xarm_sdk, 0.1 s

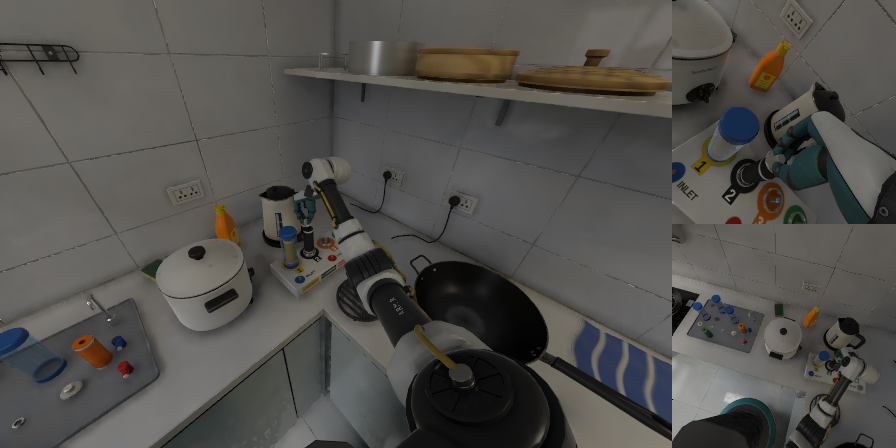R 608 -475 1006, 0 0 -100, 97 24 0, 7, tips 15 35 124, 23 57 126, 6 58 125, -10 43 56, -22 42 51. Base. Head -45 34. Camera 73 -69 1465, 56 -59 -58, -71 -71 2
arm.set_servo_cartesian([608.5, -474.8, 1006.1, -179.9, 0.0, 103.7])
arm.set_gripper_position(63)
arm.move_thumb(15.1, 35.3, 124.3)
arm.move_index(23.4, 57.0, 125.7)
arm.move_middle(6.0, 58.0, 124.8)
arm.move_ring(-10.3, 43.0, 56.1)
arm.move_little(-22.0, 41.6, 50.6)
base.move(0.0, 0.0, 0.0)
head.move(-45.1, 33.9)

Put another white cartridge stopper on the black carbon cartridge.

arm.set_servo_cartesian([607.4, -479.9, 997.9, -179.8, -0.2, 103.1])
arm.set_gripper_position(0)
arm.move_thumb(17.9, 52.4, 118.2)
arm.move_index(21.5, 46.4, 121.6)
arm.move_middle(5.4, 51.3, 121.6)
arm.move_ring(-10.7, 42.5, 55.8)
arm.move_little(-21.6, 41.6, 50.5)
base.move(-0.1, 0.2, 0.0)
head.move(-45.0, 33.9)
